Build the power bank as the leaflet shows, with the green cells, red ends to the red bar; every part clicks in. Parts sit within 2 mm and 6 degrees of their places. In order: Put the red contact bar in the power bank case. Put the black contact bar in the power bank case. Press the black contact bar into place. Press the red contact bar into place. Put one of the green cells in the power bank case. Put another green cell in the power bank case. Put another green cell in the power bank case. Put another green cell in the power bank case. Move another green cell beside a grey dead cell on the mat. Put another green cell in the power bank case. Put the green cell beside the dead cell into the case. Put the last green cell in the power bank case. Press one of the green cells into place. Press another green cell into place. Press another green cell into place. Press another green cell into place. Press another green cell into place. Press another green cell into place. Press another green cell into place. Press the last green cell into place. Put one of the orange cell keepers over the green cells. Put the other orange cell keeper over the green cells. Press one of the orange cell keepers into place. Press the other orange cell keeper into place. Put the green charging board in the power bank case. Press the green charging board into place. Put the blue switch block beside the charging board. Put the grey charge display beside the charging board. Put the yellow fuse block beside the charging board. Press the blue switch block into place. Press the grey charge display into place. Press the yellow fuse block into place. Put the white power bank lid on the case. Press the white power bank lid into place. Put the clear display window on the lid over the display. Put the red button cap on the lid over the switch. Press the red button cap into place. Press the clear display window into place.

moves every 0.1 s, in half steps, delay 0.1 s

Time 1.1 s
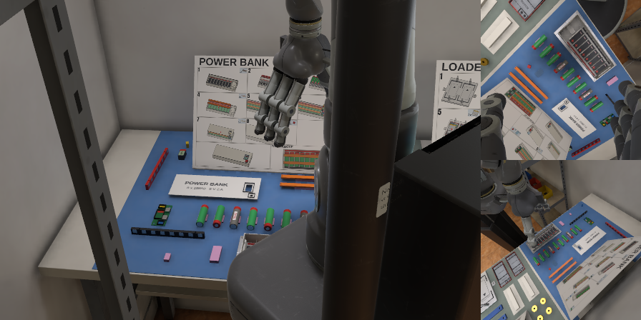C535 R525638491500600500420500440153t500408676i530590678m500590678r470590678e533510412

hold
Ri500503499r500503499
Ri500513494r500513494
Ri500520490r500520490
Ri500528482r500528482
Ri500522485r500522485
Ri500515489r500515489
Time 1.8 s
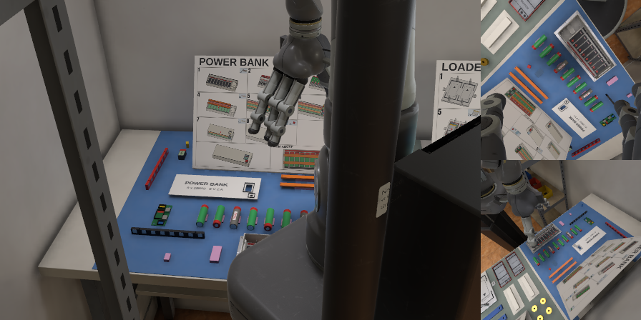C535 R525638491500600500420500440153t500407676i530613666m500590678r470613666e533510412

Ri500507494r500507494
hold
Rt500501500i500501499m500499500r500501499
R488506495500506500500t500509500m500491500
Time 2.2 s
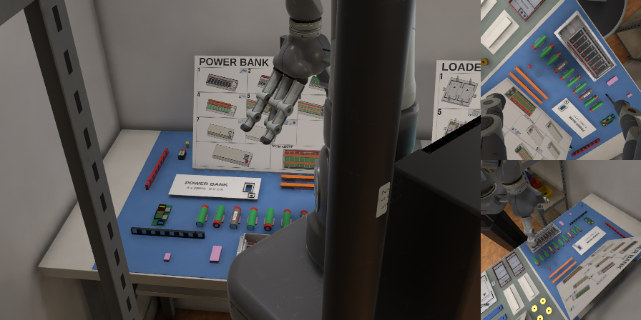C535 R525638491500600500420500440153t500407676i530621661m500590678r470621661e533510412

R468518487500514500500t500512500m500488500
R444532477500526500500t500511500m500489500
R422542469500538500500t500509499m500490499
R408550462500542500500t500508499m500489499
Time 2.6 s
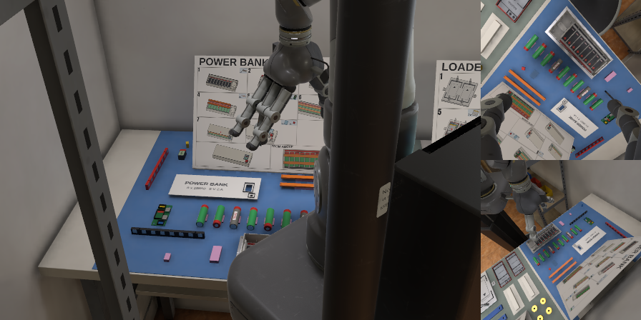C535 R516643488500600500412500453135t500419676i530623659m500577679r470623659e531511414

R402552462500544500500t500507500m500489500
R402554462500546500500t500507500m500488500
R402554462501546502500t500507500m500488500
R408550462501544502500t500508500m500488500
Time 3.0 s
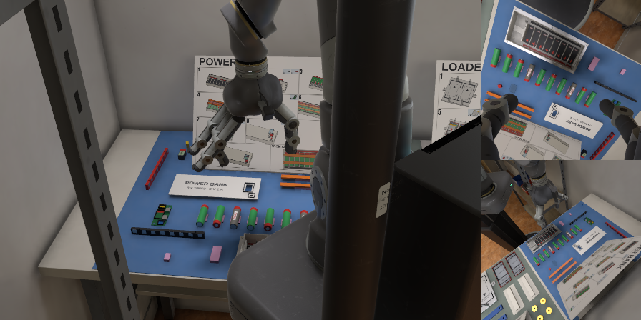C535 R494655479501600500401501486113t500427676i530623659m500563678r470623659e523514421

R418544465500538503500t500508500m500488500
R438534473500530503500t500508500m500488499
R460522484500520503500t500509499m500488494
R477510491501510502500t500509500m500488489
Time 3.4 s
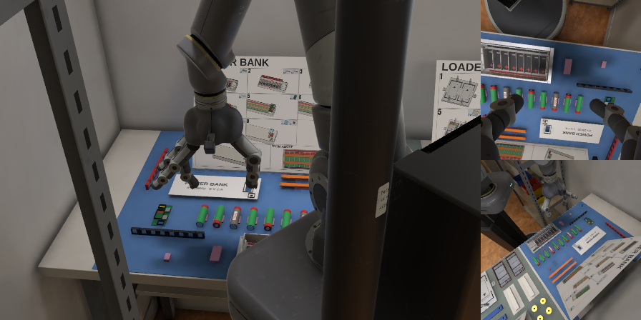C535 R478664472501600500401501513090t500436676i530623659m500549677r470623659e515517425

R492504496501504502500t500510500m500487484
Rt500510500m500489487
Rt500510499m500490492
Rt500511493m500490498
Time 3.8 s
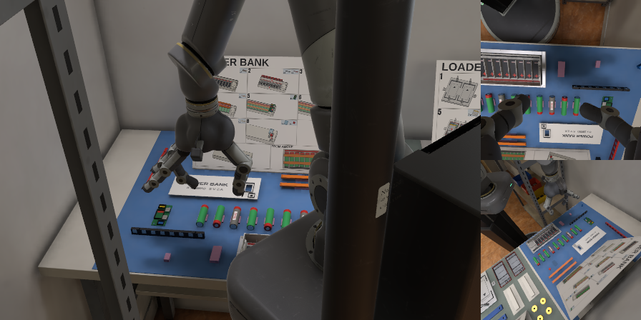C535 R476665472500600500401500516061t500448676i530623659m500532660r470623659e514517425

Rt500512488m500488500
R500498500t500512484m500489500
Rt500512487m500495500e505504493
R500498500t500509492m500496500e508512488
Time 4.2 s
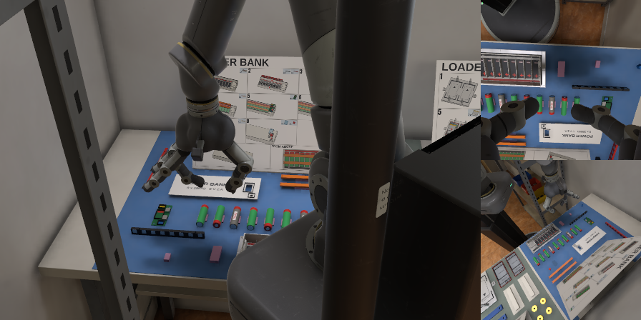C535 R476664472500600500401500516036t500462663i530623659m500520660r470623659e515517425

Rt500507497e510518481
Rt500506500e512522477
Rt500505501e512524477
R500500500t500507501e510522481
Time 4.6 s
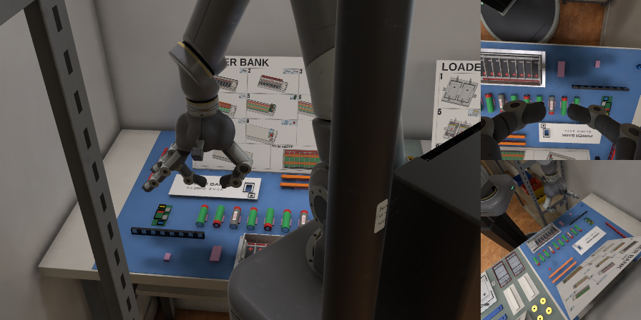C535 R476664472500600500401500516025t500470658i530623659m500518660r470623659e517521420

Rt500506500e507518486
Rt500506500
Rt500505500
Rt500501499m500496498
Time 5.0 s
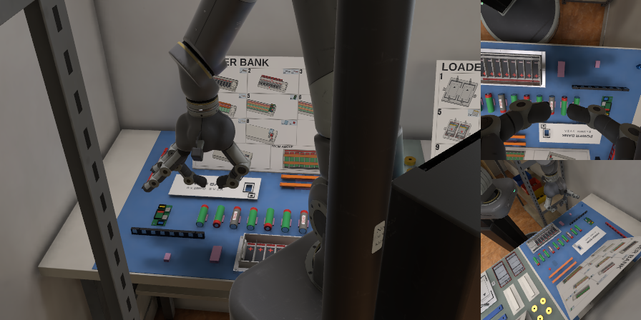C535 R476664472500600500401500516018t500477658i530623659m500518660r470623659e518524418

Rm500500499
Rt500502498i500501499m500496498r500501499
Rt500502500i500503497m500502501r500503497
R498504507t500500501i500502498m500501501r500502498
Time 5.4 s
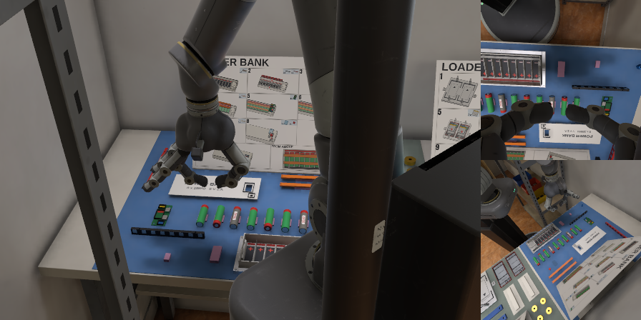C535 R476664472500600500401500516014t500479657i530622659m500515659r470622659e518524418

R488510523t500501500i500501499m500498500r500501499
R475518545i500502498m500500501r500502498
R461530572498502501500t500502499i500501499m500497499r500501499
R451536591t500502501i500504496m500501501r500504496
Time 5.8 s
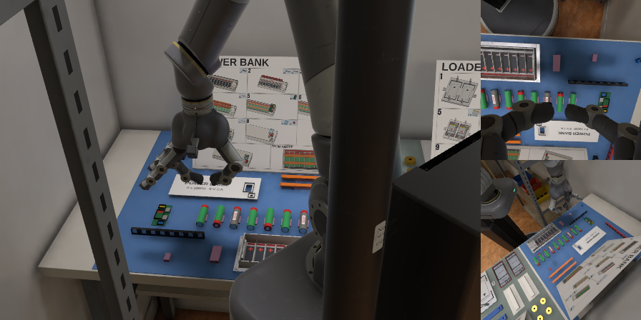C535 R471668481500600500401500516013t500479657i530621660m500515660r470621660e513528428

R446540598501502502500
R445540599503502503500t500501501
R445540599i500505496m500501500r500505496
R446540600503500503500
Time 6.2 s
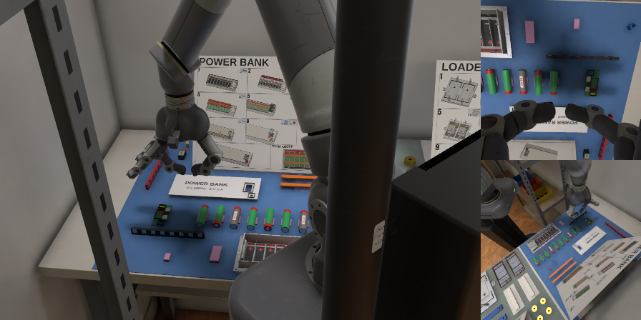C535 R458677503499600499402499518012t500481658i530622660m500516660r470622660e504542446

R445540599503502503500i500503497r500503497
R443538600503502503500
R443538600503502503500
R446540598
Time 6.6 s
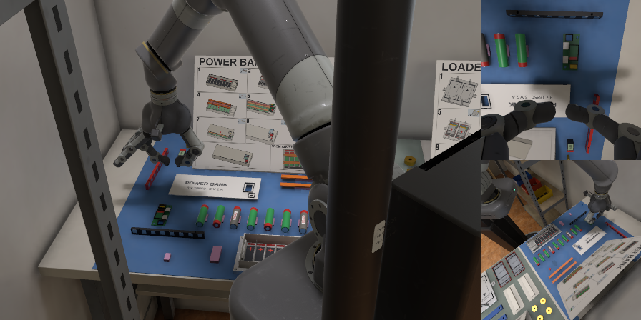C535 R446686526498600499402498519012t500481658i530625657m500516660r470625657e496561461

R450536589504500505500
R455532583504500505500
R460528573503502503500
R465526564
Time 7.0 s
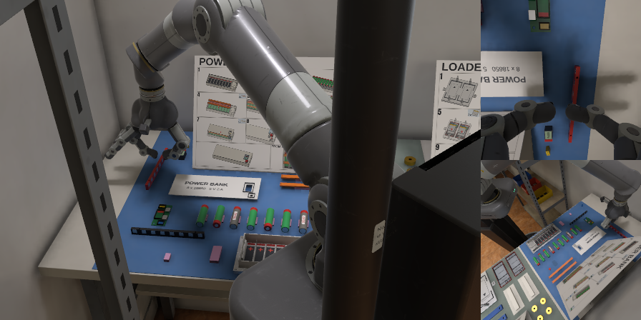C535 R436694544496600500402496520012t500481658i530625657m500516660r470625657e489583470

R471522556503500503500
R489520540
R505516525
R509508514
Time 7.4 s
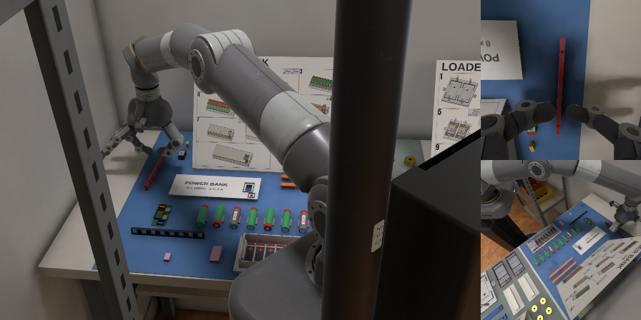C535 R433699553495600500402495520012t500481658i530625657m500516660r470625657e487599473

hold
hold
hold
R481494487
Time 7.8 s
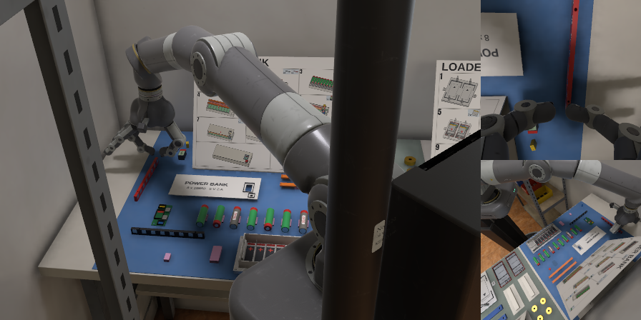C535 R434699554495600501402495520012t500481658i530625657m500516660r470625657e487599473

R468492475
R472498466
R486504468
R496504480
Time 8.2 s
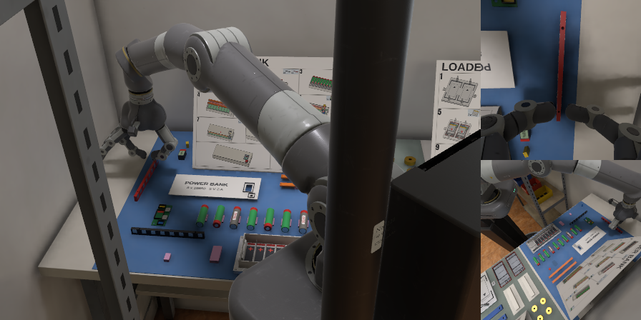C535 R428698547495600501402495520012t500481658i530625657m500516660r470625657e485594471

hold
R500500500
hold
R502504499
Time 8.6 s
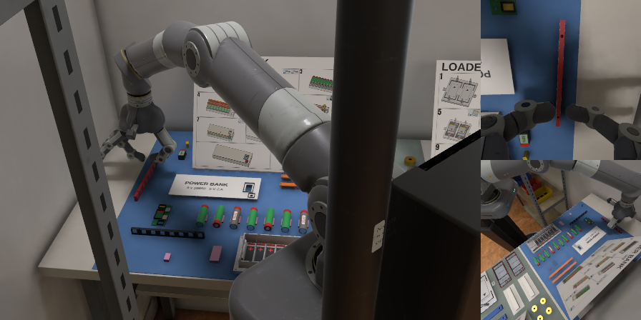C535 R428699547495600501402495520012t500481658i530625657m500516660r470625657e485593471

R500520494
R498536488
R498538491
R499526496
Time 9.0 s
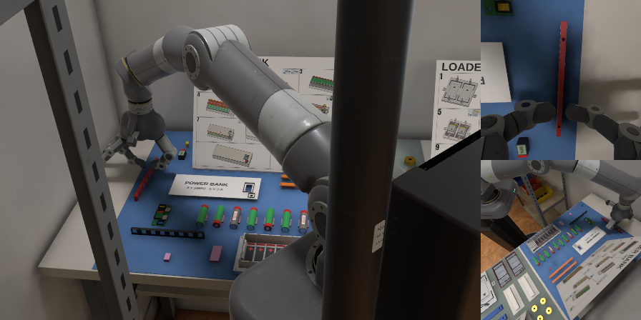C535 R428705545495600501402495520012t500481658i530625657m500516660r470625657e484596471

R502514499
hold
R500500500
hold
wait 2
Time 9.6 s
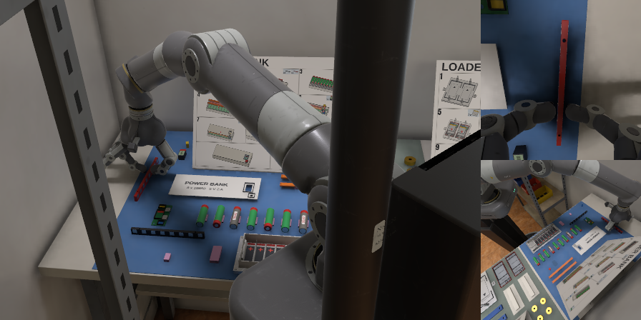C535 R428707545495600501402495520012t500481658i530625657m500516660r470625657e484597471

Rt500505500m500495500
hold
Rt500505500m500495500
Rt500504500m500495500
Rt500504500m500495500
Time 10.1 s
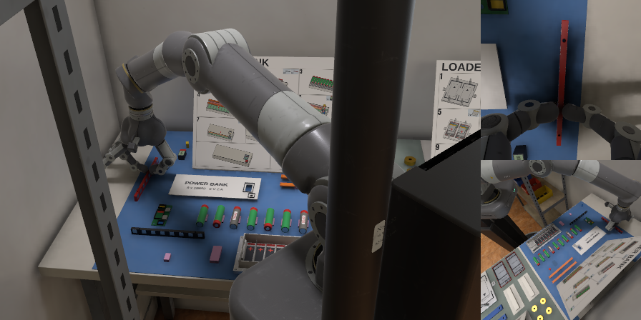C535 R428707545495600501402495520002t500486658i530625657m500511660r470625657e484597471

Rt500504500
Rt500500499i500499501m500498499r500499501
Rt500502497i500494505m500495496r500494505
Ri500493506r500493506
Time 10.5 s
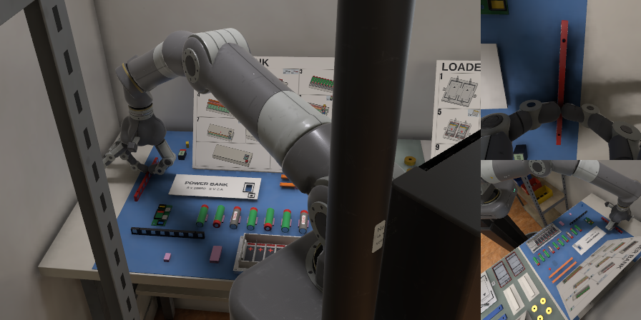C535 R428706545495600501402495520000t500487658i530624658m500510660r470624658e484596471

Rt500504498i500493506m500494497r500493506
Ri500492506r500492506
R500494500i500492506r500492506
R500482500i500492506r500492506
